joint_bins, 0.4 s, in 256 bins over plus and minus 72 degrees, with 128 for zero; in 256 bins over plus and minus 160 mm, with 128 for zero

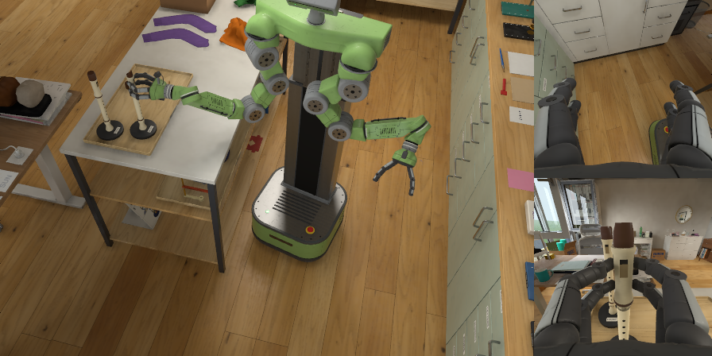R joints 42 -21 46 102 -35 -56 141, 371 -646 277, 24 -97 2, -97 -24 2, 19, tips 19 -16 144, 18 19 145, -18 19 145, -18 -18 144. L joints 104 -52 79 82 117 -151 67, 204 463 80, 77 -1 -64, -4 -100 -3, 126, tips 18 74 147, 18 -74 147, -18 -74 147, -18 74 147. Torso joints 642. Base. Camera 1514 566 1607, -56 -29 -78, -46 89 1

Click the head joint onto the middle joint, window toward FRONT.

128 128 127 128 127 129 129 9 128 128 128 128 128 128 128 128 128 128 128 128 128 128 128 128 128 128 128 255 128 128 128 128 128 128 128 128 128 128 128 128 128 128 128 128
